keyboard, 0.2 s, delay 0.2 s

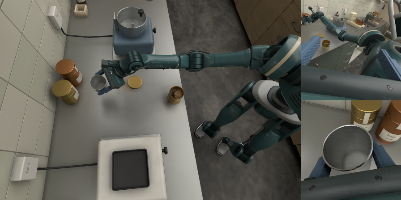R -200 646 343, -78 58 -24, -43 -23 87, 66. L 612 344 -16, -60 7 80, 79 -8 60, 110. Camera 771, 5 92 39, 100 -5 0

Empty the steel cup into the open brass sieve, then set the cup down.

R> a12 f25 s2 k5 e4 x9
